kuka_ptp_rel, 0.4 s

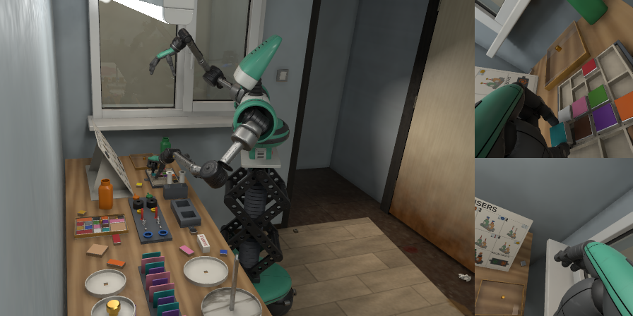R joints 108 44 -56 93 74 -108 42, 501 -202 522, 0 0 -100, 100 -1 0, 96, tips 15 -12 123, 21 106 124, 4 106 125, -13 107 122, -28 104 102. L joints 40 35 -61 100 36 -39 0, 502 0 40, 30 -8 -95, -52 82 -24, 14, tips 16 -27 124, 15 -66 125, 7 -45 63, -10 -43 56, -22 -42 51. Torso joints 300. Base. Camera 170 1983 933, -4 -93 -36, -100 1 9

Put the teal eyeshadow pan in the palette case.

L: PTP_REL {A1 -0.63, A2 0.41, A3 0.08, A4 0.65, A5 -0.57, A6 0.09, A7 0.34}
L: GRIP(0.1)
